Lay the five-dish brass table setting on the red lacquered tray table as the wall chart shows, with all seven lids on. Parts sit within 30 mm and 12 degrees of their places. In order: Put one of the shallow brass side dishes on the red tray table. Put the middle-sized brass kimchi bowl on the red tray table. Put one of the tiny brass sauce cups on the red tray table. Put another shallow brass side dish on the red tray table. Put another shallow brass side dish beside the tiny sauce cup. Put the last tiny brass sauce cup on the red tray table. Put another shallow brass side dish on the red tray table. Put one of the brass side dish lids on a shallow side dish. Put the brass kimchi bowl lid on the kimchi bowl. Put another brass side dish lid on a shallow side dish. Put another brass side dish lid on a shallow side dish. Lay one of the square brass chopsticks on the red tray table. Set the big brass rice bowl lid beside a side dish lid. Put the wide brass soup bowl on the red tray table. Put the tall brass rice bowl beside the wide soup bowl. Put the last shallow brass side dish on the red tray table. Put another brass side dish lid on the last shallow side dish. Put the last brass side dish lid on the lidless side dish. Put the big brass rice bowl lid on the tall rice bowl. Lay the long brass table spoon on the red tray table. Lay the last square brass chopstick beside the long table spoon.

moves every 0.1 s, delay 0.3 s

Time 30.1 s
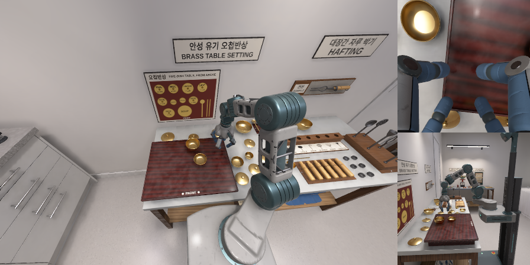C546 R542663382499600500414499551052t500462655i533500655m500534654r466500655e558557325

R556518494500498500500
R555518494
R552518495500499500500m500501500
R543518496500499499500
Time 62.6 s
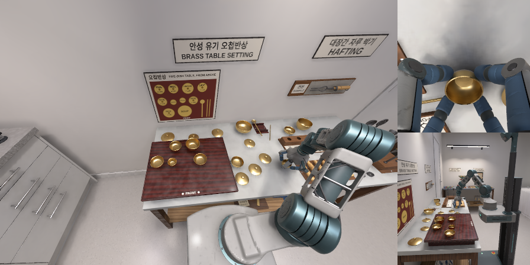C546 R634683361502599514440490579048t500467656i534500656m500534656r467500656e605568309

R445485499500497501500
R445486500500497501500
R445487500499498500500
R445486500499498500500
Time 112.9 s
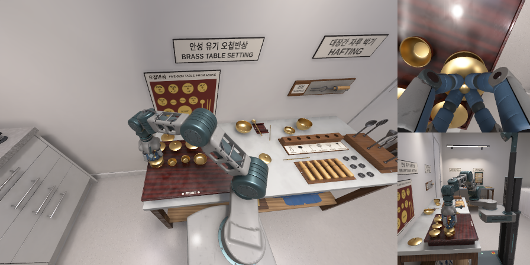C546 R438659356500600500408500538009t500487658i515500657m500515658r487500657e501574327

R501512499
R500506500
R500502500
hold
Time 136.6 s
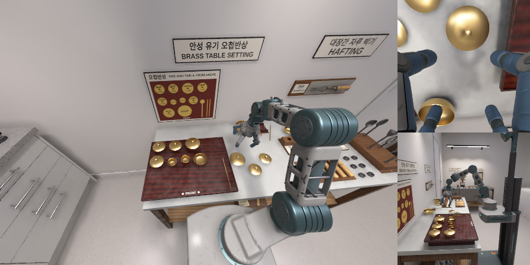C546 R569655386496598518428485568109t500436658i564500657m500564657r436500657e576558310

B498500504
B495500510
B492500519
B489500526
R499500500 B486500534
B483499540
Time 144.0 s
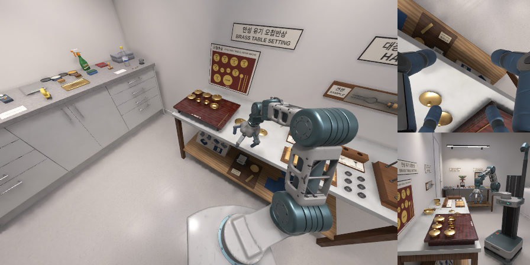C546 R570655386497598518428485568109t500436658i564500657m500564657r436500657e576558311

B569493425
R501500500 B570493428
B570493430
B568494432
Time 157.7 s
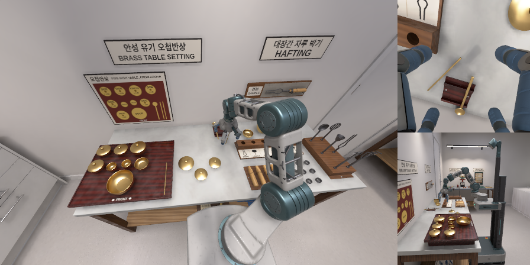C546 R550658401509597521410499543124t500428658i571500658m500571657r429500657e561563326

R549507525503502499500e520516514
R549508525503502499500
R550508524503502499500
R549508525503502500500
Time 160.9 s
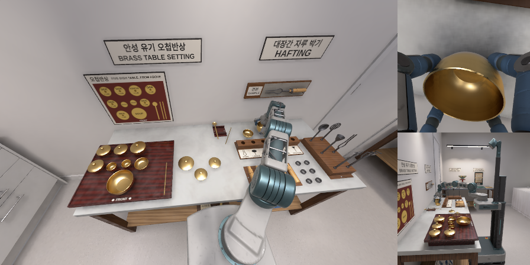C546 R630683442515594530415497553093t500443657i558500658m500556657r443500657e590609358

R500498500t500498500i499500500m500499500r501500500
R498489499500499500500t500498500m500499500e502495497
R494479498t500502500i493500499m500494499r507500499
R480472492500497500500t500508500i487500499m500488499r513500499
R464471484500495500500t500515499i478500497m500479497r521500497
R454474478500493500500t500517498i474500496m500475496r524500496
R452479476500493500500t500515498i477500496m500478496r521500496
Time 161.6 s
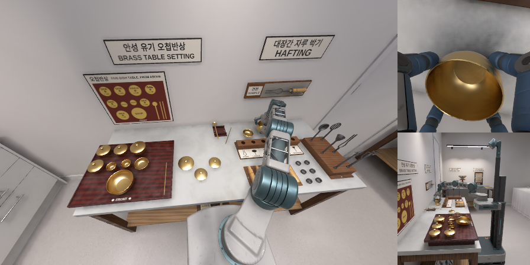C546 R628678441515594531415497552097t500441657i559500658m500557657r443500657e590602355

R451483477500493500500t500512498i480500497m500482497r518500497
R450484477499493501500t500509499i484500498m500485498r514500498
R450485476499493501500t500508499i486500498m500488498r512500498
R450486476499493500500t500507500i488500499m501489499r510500499e482478477
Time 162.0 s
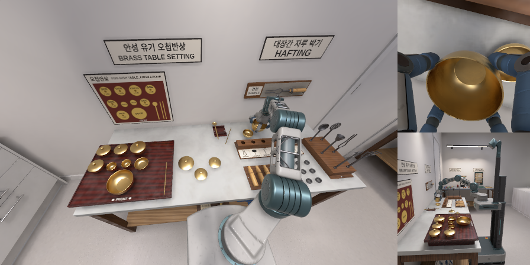C546 R609669433513594532410497544095t500442657i558500658m500556657r444500657e583582344

R449487477499493500500m501490499
R449487477499492501500i488500499
R449488477499492501500t500508499i486500498m501488498r512500498
R449489477500493500500t500509499i485500498m501486498r513500498
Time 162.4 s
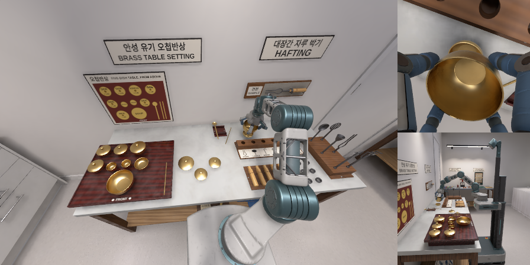C546 R588663423510594533406497535096t500441657i559500658m500556657r444500657e576572334

R449489476500493500500m501486498r514500498
R449489476499493500500m501486498r513500498
R449490477499492501500m501487498
R449490477499492501500i486500499m501488499r512500499
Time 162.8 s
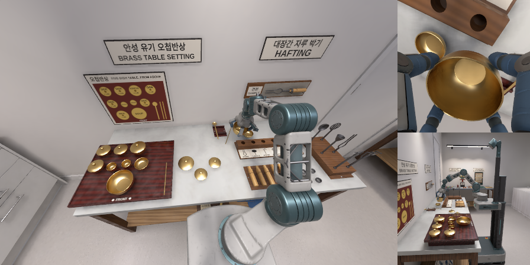C546 R567658413506594534403497525096t500442657i559500657m500556657r444500657e568564325

R450490477500493500500t500508500i487500499m501488499r511500499e485494485
R449490476500493500500m501488499
R449491476500493500500m501488499
R449492477499493500500t500508499i486499499m501487498r512499499
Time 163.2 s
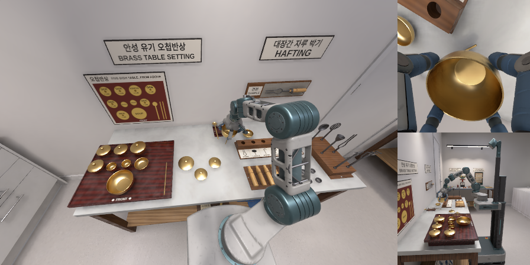C546 R546654403502594534401497514096t500442657i559500657m500556657r444500657e561560319

R449492477499492500500t500509499i485499499m501486498r513499499
R449492476500492500500i485499498m501486498r514499498
R450492476500493500500i485499498m502486498r513499498
R449493476500493501500i485499498m502487498r513499498
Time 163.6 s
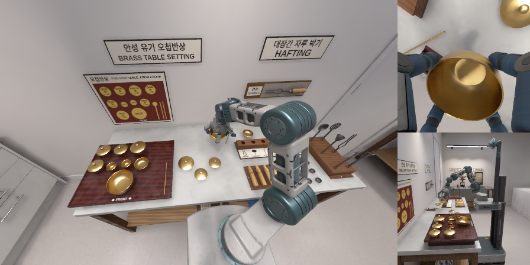C546 R524651393499594534400497504096t500442658i559500658m500556658r444500657e555558314

R449493477500493501500i486499498m502487498r512499498
R449493476500492500500t500508499i486499498m502487498r512499498
R449493476500492500500i486499498m502488498r512499498e479504498
R449494476499493500500i487499499m502488498r512499499
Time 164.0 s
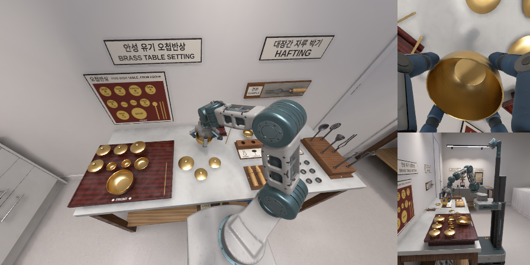C546 R503648383495594534400497493096t500442657i559500658m500556657r444500657e548556312

R450494476500493500500i487499499m502488498r511499499
R448495476500492500500i487499499m502488499r511499499
R448495476500493500500i487499499m502488499r511499499
R449495476500493501500i487499499m502488499r511499499
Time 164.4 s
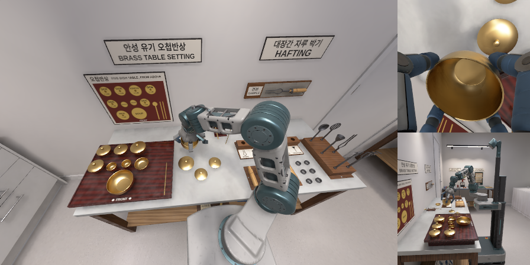C546 R481646373492594533401497483096t500442657i559500657m500556657r444500657e538558312

R449496477500492501500i487499499m502488499r511499499
R449496476500492500500i487499499m502488499r511499499
R449496476500493500500i487499499m502488499r511499499
R449497476500493501500i487499499m502488499r511499499e465512498
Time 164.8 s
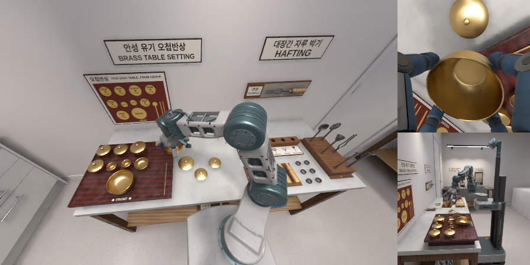C546 R459644363488594532404497473096t500442657i559500657m500556657r444500657e526560312

R449497476500492501500i487499499m502488499r511499499e465513497
R450498476501492500500i487499499m502488499r511499499e463514495
R449499476501493500500i487499499m502488499r511499499e460512495
R449500476500493501500i487499499m502488498r511499499e459512495
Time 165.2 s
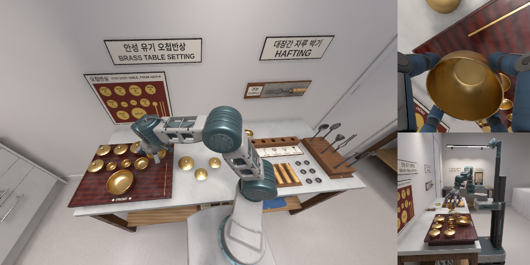C546 R438643353485594530407497463096t500442657i559500657m500556658r444500657e511564312

R448499476500493501500i487499499m502488498r511499499e460515494
R450500476500493501500i487499499m502488498r511499499e458515492
R449503476500492501500i487499499m502489499r511499499
R449504477501492501500i487499499m502489499r511499499
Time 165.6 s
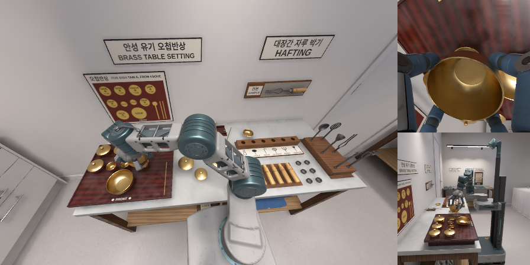C546 R416643343482594528412497453096t500442657i559500657m500556658r444500657e494569309

R450505477501493501500i487498499m503489499r511498499
R450506476500493501500i486498499m503488499r511498499
R450510476500493501500i486498499m503488499r511498499
R451514477501493501500i486498499m503489499r510498499
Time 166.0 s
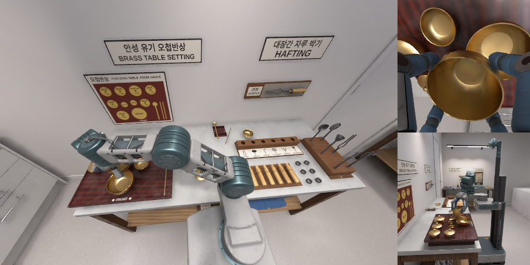C546 R395645333479594526418497444096t500442657i559500657m500556657r444500657e475577305

R454521478501493500500i486498499m503489499r510498499
R460527481500494500500i486498499m503489499r510498499e464530486
R474534489500496501500i486498499m503489499r510498499
R489535496i486498499m503489499r510498499
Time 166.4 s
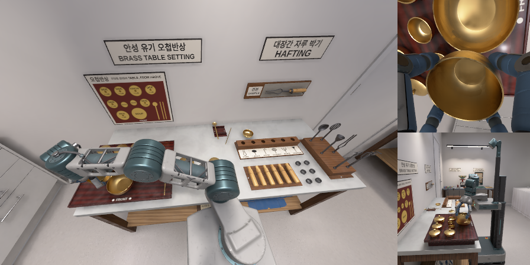C546 R374650323476594524424497436096t500442657i559500657m500556658r444500657e457586298

R498526500i486498499m503488499r510498499
R500517501t500506500i490499499m502491499r508499499
R501511500t500502500i497500500m501497500r503500500
Rt500498500i502500500m500501500r499500500
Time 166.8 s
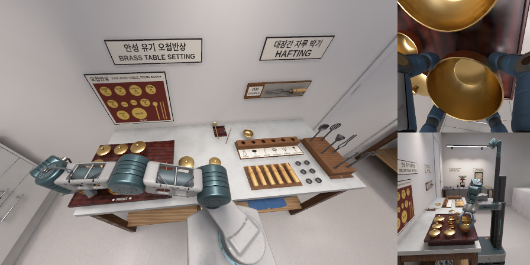C546 R364664319475594523427497432096t500442657i559500658m500556658r444500657e450595297

Rt500496500i505500500m500503500r498500500
Rt500494500i506500500m500505500r497500500
Rt500491500i511500500m500513500r489500500
Ri508500500m500510500r489500500
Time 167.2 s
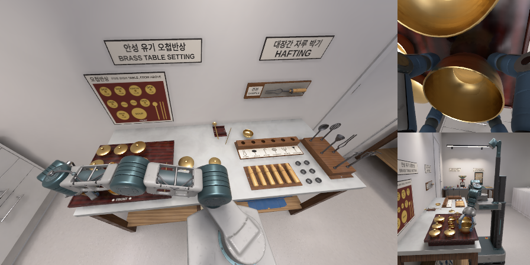C546 R364667319475594523427497432097t500442657i559500657m500557658r441500657e450596297

Ri505500500r493500500
Rr498500500
hold
hold
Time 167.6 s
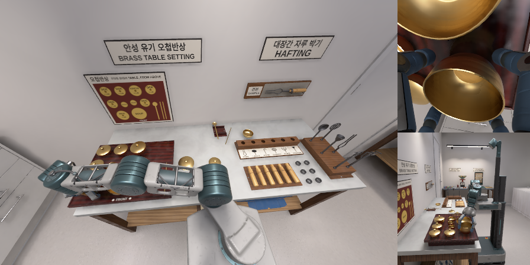C546 R364667319474594523427497432116t500433657i568500658m500568658r432500657e450596297

hold
R501489500
R502476501
R508461504500501500500
R517455508499503499500t500506500i494500500m500494500r506500500
R530458514498506499500i489500500m500489500r512500500e524475509
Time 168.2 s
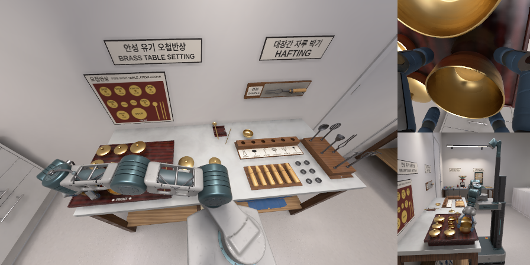C546 R364663319474594523427497432118t500432657i568500658m500568658r431500657e451593297

R541467520498507499500t500506500r511500500e535477515
R548477523498508500500t500505500i495500500m500495500r505500500
R551483524498509499500i497500500m500497500r503500500
R552487524497509499500t500512499i484500498m500484498r516500498
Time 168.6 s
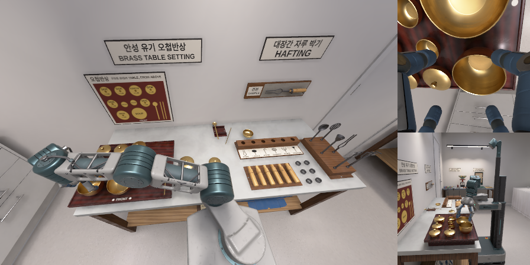C546 R376646324476594523422496437104t500438657i560500658m500560658r440500657e461583301

R552490525497509499500t500504500i493500500m500493500r507500500
R553493526497510499500t500500501i502500500m500501500r498500500
R553495525497510499500t500496501e542489514
R552497525497509499500i506500500m500506500
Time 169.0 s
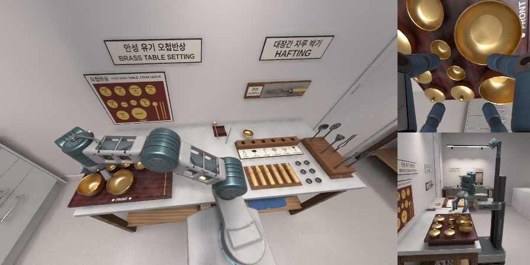C546 R397640335479595523415494448084t500447657i550500657m500550657r450500657e480574308

R553498525497509499500
R553499525497509499500r499500500
R552500525497509499500
R553501526497509499500
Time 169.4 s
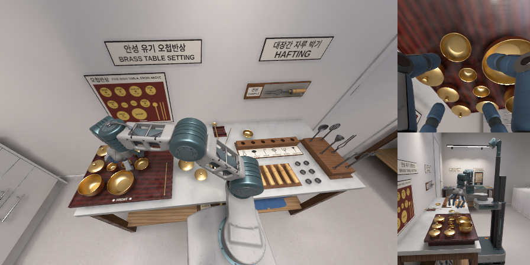C546 R419640345483596522409493460095t500443658i557500657m500557657r443500657e498570313

R553501526497509499500
R552502525497509499500e537495504
R552503525497509499500
R552504525497510499500
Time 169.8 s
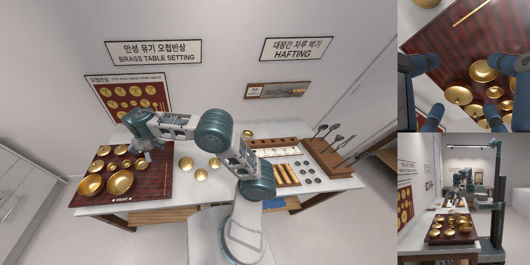C546 R441640356486597520404492473095t500443658i557500657m500557657r443500657e515565315

R552503525497510500500
R552504525498509500500
R553505525498509499500
R552506525497509499500
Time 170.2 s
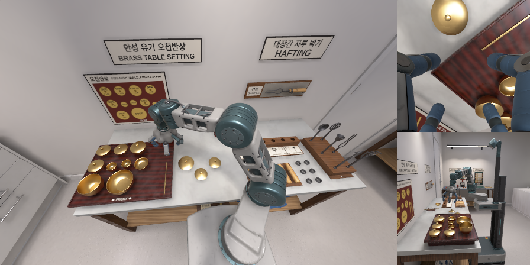C546 R463640366489598518401491487095t500443658i557500657m500557657r443500657e530561317

R552507525497509499500
R552507525497509500500
R552507525498509500500
R552508525498509499500e520505507
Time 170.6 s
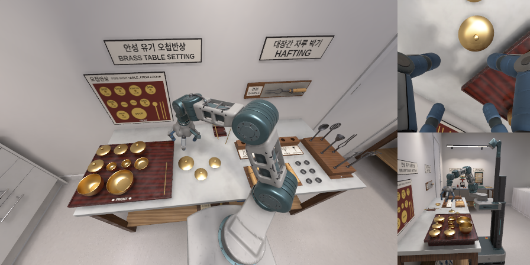C546 R485643376492598516400492500095t500443658i557500657m500557657r443500657e541560318

R551509525497509499500
R551509525497509500500
R552509525498510500500
R552510525498510499500
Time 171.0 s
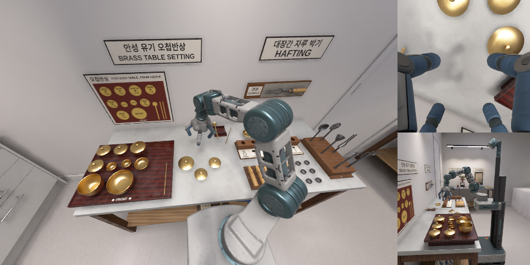C546 R507646387494599513401493513095t500443658i557500657m500557657r443500657e549561321

R552510525498509499500
R551511525498509500500
R551512524498509500500
R551513524498509499500e517516519
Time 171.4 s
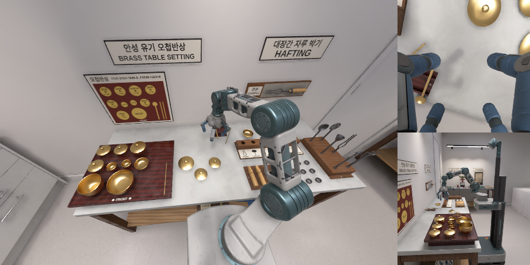C546 R529650398496599510404494527095t500443658i557500657m500557657r443500657e557564327

R550513525498509499500e517518520
R551514525498509499500e518520520
R550514525498509500500e518519523
R550516524498509500500e518521524
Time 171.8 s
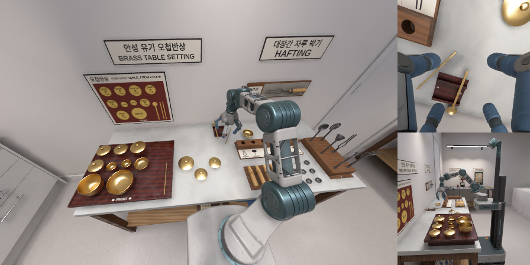C546 R550655408498600507408495539095t500443658i557500657m500557657r443500657e564570335

R550517524498509499500e517524523
R550519524499509499500
R549520524499509499500
R547523523498508499500
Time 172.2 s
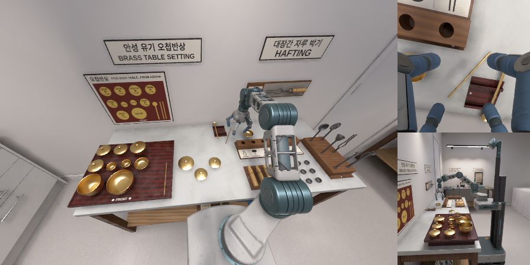C546 R572662418499600503414497551095t500443658i557500657m500557657r443500657e572579346

R543526522498508499500
R533528517499506499500
R521526511500504499500
R509515505
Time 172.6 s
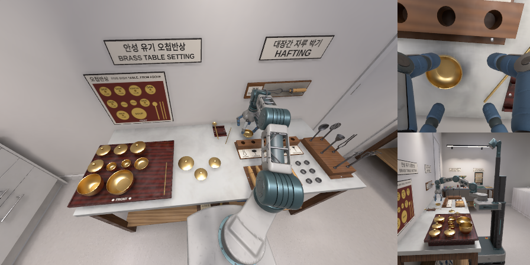C546 R591671427499600500421500561095t500443658i557500657m500557657r443500657e578594357

R502505502
hold
hold
R500508502
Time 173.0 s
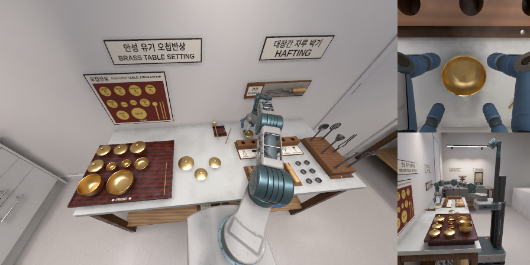C546 R597678430500600500423500564095t500443658i557500657m500557657r443500657e579603361

R500516502
R499520502
R499518501t500506500i494500500m500494500r506500500
R499514500t500501500i498500500m500498500r502500500
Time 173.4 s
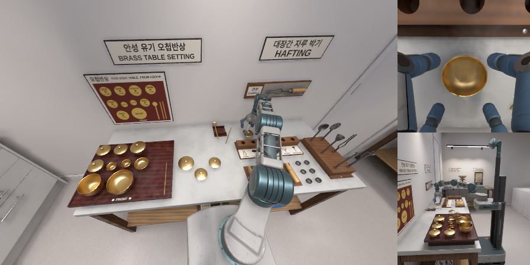C546 R597682430500600500423500564095t500443658i557500657m500557657r443500657e579605362

R500511500t500505499i492500499m500492499r508500499
Rt500505500i495500500m500495500r505500500
Rt500505500i495500500m500495500r505500500
Rt500505500i496500500m500496500r505500500
